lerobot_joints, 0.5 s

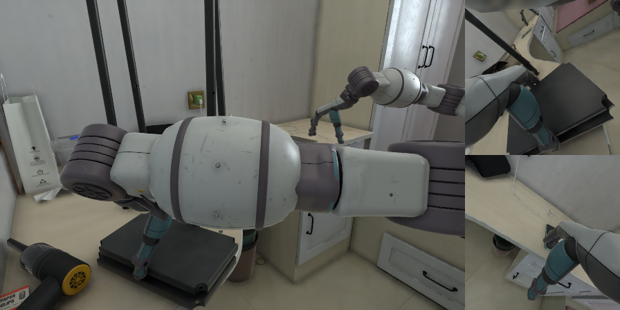R joints 142 14 -81 90 -118 91 -107, 856 141 854, 0 0 -100, 100 0 0, 119, tips 21 -14 152, 30 130 154, 6 130 155. L joints -8 108 36 27 149 -98 -110, 621 918 814, 13 5 -99, -48 88 -2, 119, tips 23 22 147, 30 -139 148, 6 -138 151. Torso joints 127. Camera 174 1062 1168, 78 -52 -34, -56 -83 -1
{"right_j1.pos": 141.8, "right_j2.pos": 14.3, "right_j3.pos": -81.0, "right_j4.pos": 90.3, "right_j5.pos": -118.3, "right_j6.pos": 91.1, "right_j7.pos": -106.6, "right_grip.pos": 100, "right_thumb_x.pos": 21.3, "right_thumb_y.pos": -13.6, "right_thumb_z.pos": 151.9, "right_index_x.pos": 30.0, "right_index_y.pos": 129.6, "right_index_z.pos": 153.6, "right_middle_x.pos": 5.7, "right_middle_y.pos": 130.3, "right_middle_z.pos": 154.5, "left_j1.pos": -7.7, "left_j2.pos": 108.3, "left_j3.pos": 36.4, "left_j4.pos": 27.0, "left_j5.pos": 148.6, "left_j6.pos": -98.4, "left_j7.pos": -109.9, "left_grip.pos": 100, "left_thumb_x.pos": 22.6, "left_thumb_y.pos": 22.5, "left_thumb_z.pos": 146.7, "left_index_x.pos": 29.9, "left_index_y.pos": -138.9, "left_index_z.pos": 148.4, "left_middle_x.pos": 5.9, "left_middle_y.pos": -137.8, "left_middle_z.pos": 150.6, "t1.pos": 126.7}

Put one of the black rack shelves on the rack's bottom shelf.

{"right_j1.pos": 141.8, "right_j2.pos": 14.4, "right_j3.pos": -80.9, "right_j4.pos": 90.3, "right_j5.pos": -118.3, "right_j6.pos": 91.1, "right_j7.pos": -106.6, "right_grip.pos": 100, "right_thumb_x.pos": 21.2, "right_thumb_y.pos": -13.5, "right_thumb_z.pos": 151.9, "right_index_x.pos": 30.0, "right_index_y.pos": 129.5, "right_index_z.pos": 153.6, "right_middle_x.pos": 5.7, "right_middle_y.pos": 130.2, "right_middle_z.pos": 154.5, "left_j1.pos": 9.9, "left_j2.pos": 100.3, "left_j3.pos": 38.2, "left_j4.pos": 40.5, "left_j5.pos": 139.4, "left_j6.pos": -85.5, "left_j7.pos": -106.8, "left_grip.pos": 100, "left_thumb_x.pos": 21.0, "left_thumb_y.pos": 11.6, "left_thumb_z.pos": 149.6, "left_index_x.pos": 29.9, "left_index_y.pos": -128.8, "left_index_z.pos": 151.4, "left_middle_x.pos": 5.9, "left_middle_y.pos": -131.0, "left_middle_z.pos": 151.7, "t1.pos": 126.8}
